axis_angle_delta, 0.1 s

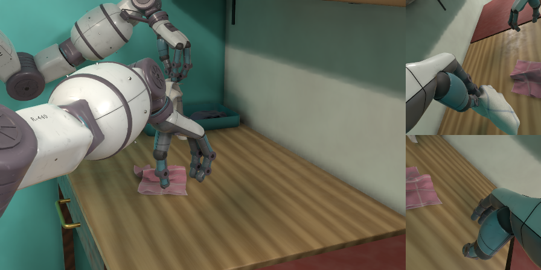R 565 -159 119, -1 -1 -100, 94 35 -1, 62, tips 21 17 153, 30 99 155, 6 99 155. L 672 296 248, 4 -4 -100, -58 82 -5, 0, tips 20 -46 154, 31 -62 155, 6 -59 154. Base. Camera 288 -1158 543, 30 91 -30, 95 -31 1

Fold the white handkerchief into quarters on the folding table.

right position: 2.4 1.0 0.6; rotation: 0.75 0.55 0.36 5.6; gripper: 5.4; thumb: 0.0 0.5 0.0; index: 0.0 -0.4 0.0; middle: 0.0 -0.4 0.0
left position: -1.4 -0.4 0.5; rotation: 0.09 -0.22 -0.97 5.7; gripper: 0.1; thumb: 0.6 -4.2 -1.9; index: -0.3 2.6 -1.2; middle: 0.1 1.1 -0.7
base: 0.0 0.0 0.0
